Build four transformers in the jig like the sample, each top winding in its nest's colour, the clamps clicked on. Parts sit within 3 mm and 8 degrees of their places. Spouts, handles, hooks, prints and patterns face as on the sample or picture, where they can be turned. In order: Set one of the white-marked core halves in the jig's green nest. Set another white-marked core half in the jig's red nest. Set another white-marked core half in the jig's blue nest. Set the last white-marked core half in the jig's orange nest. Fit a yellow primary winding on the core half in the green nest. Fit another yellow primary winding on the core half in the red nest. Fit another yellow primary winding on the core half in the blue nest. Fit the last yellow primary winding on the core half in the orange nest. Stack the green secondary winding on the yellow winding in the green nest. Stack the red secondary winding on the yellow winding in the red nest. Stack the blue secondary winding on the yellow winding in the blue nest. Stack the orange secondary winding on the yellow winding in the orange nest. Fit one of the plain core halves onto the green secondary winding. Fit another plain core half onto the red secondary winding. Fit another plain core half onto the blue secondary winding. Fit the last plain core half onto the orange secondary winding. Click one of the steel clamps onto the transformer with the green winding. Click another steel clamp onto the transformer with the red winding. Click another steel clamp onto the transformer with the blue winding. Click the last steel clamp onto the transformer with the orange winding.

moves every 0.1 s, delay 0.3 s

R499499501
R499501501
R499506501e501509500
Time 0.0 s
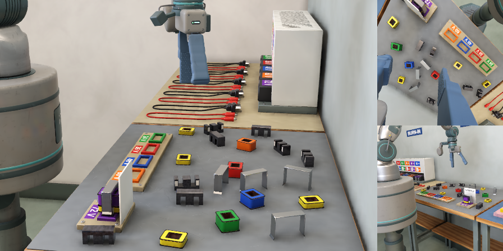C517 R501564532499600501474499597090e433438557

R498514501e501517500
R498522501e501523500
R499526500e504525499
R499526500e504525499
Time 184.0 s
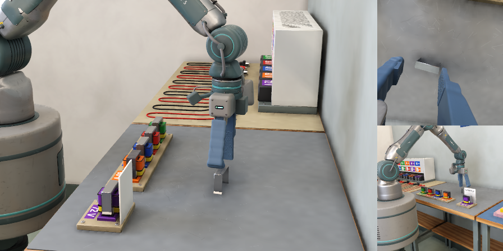C517 R522607528500600500530500595074e451482552

R499526500
R500520500500501500487
R499511499
R498503499
hold
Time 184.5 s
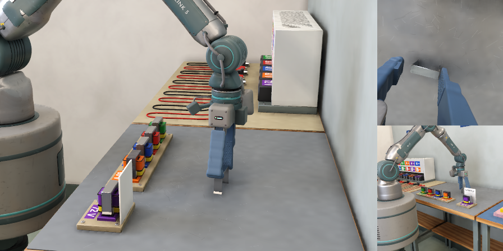C517 R522615528500600500531500595074e455487551

hold
R499498500500500499469
hold
hold
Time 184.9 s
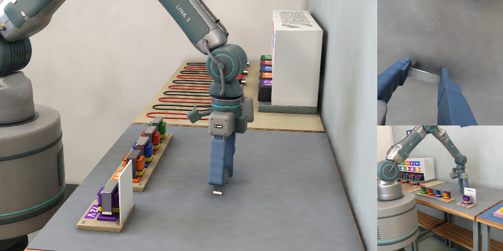C517 R522617527500600500531500595061e456487550

R499499501
R499498501
R499491501
R498481501500499500500
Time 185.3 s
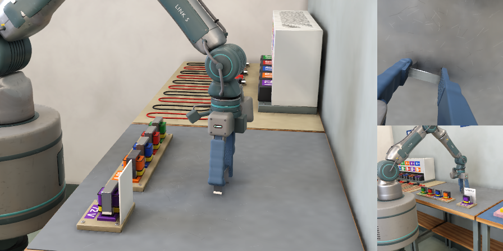C517 R522617527501600500532500595060e455487550

R493467502500498500500
R487457503500497500500
R475456505500496500500
R463463507500496501500
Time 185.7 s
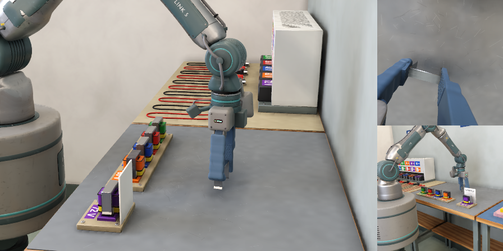C517 R522613527501600500531500595060e454486551

R452476510500495501500
R448485510500495501500
R445493511500495501500
R446497511500496501500
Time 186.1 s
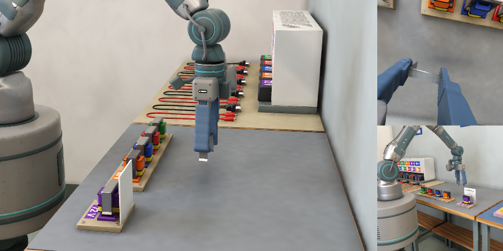C517 R508597530501600500525500597060e438471555

R446500511500496501500
R449501510500496501500
R455502508500496501500
R464504507500497500500
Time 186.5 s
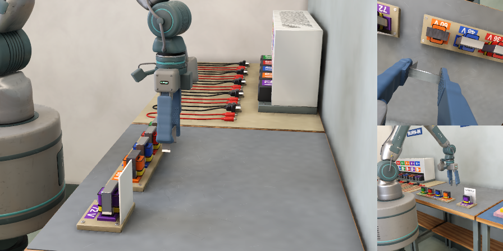C517 R487595534501600500518500598060e425462559

R477505505500498500500
R487505503
R495503501
R497501501
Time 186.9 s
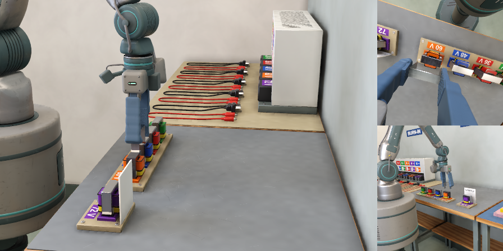C517 R472597536501600500514500599060e417459561

hold
hold
hold
R500501501
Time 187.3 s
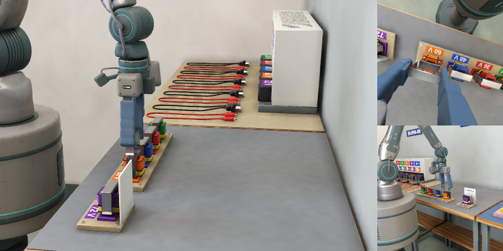C517 R471598536500600500514500599060e417459560

R500505501
R500510501
R499513501
R499516501
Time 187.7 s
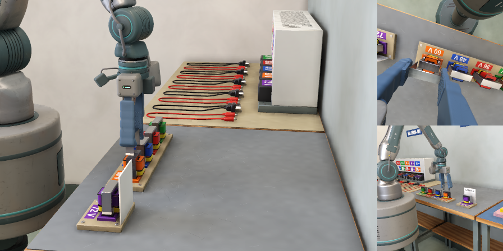C517 R471599536500600500514500599060e417459560

R499519501
R499519500
R499517500
R499514500
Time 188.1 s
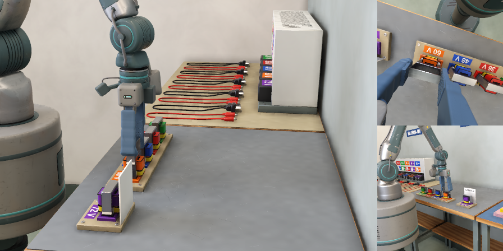C517 R471606537500600500514500599060e423462558

R498512501
R499511501
R499514501
R499514501
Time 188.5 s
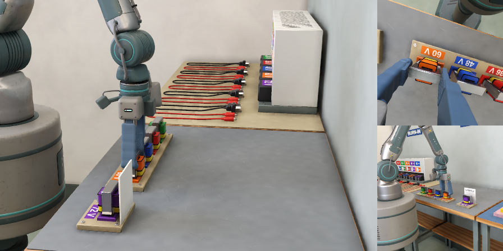C517 R471611536500600500514500599060e427464556

hold
hold
R499506501
R498500501
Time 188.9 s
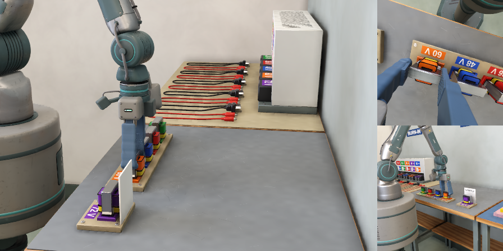C517 R471612536501600498514502599060e428465556

R498496501
R498493501
hold
hold
hold
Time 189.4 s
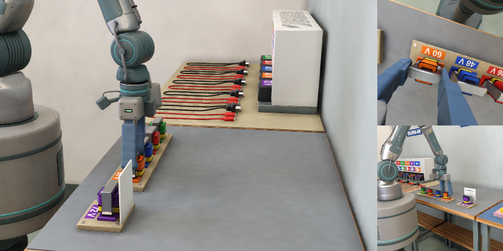C517 R471612536500600499514500599060e427464556

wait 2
R499499501
R499501501
hold
R499500501500500500510
